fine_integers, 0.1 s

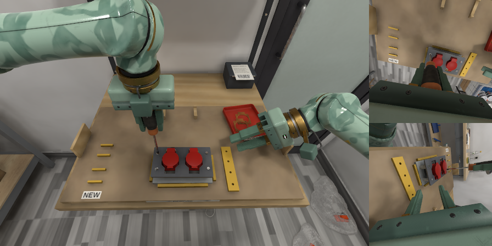R 401 -145 119, -1 82 -57, -2 57 82, 42. L 396 75 200, 1 1 -100, 3 -100 -1, 29. Base. Head 0 50. Camera 151 0 499, 64 0 -77, 0 -100 0
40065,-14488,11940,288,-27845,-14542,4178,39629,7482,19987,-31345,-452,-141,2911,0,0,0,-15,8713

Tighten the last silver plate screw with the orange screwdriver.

40098,-14480,11931,286,-27841,-14541,4178,39594,7465,19943,-31328,-958,-116,5,-4,6,0,-19,8715
